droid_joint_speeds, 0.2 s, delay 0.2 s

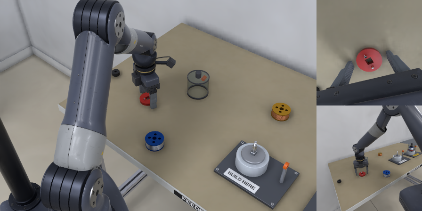R joints -48 47 79 0 53 47, 399 372 14, 0 1 -100, 0 -100 -1, 80. Torso joints 516. Base. Camera 49 -527 891, 29 66 -69, 90 -43 -4

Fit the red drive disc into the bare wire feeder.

[0.00, 0.00, 0.00, 0.00, 0.00, 0.00, 0.62, 0.000, 0.000, 0.000, 0.00]
